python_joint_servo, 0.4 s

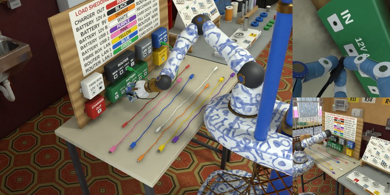R joints 26 66 64 124 34 -70 -1, 606 173 67, 84 4 -54, 31 -86 41, 8, tips 0 -13 146, 10 6 145, -10 4 146. Torso joints 557. Base. Camera -273 1089 975, 52 -61 -60, -80 -60 -8
arm.servo_j([0.455, 1.151, 1.112, 2.161, 0.595, -1.220, -0.011])
arm.gripper.move(0.008)
arm.move_thumb(0.000, -0.013, 0.146)
arm.move_index(0.010, 0.006, 0.145)
arm.move_middle(-0.010, 0.004, 0.146)
torso.move(0.557)
base.move(0.000, 0.000, 0.000)

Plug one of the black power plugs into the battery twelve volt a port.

arm.servo_j([0.449, 1.165, 1.099, 2.112, 0.578, -1.191, -0.037])
arm.gripper.move(0.000)
arm.move_thumb(-0.001, 0.003, 0.138)
arm.move_index(0.003, -0.001, 0.140)
arm.move_middle(0.003, -0.008, 0.136)
torso.move(0.558)
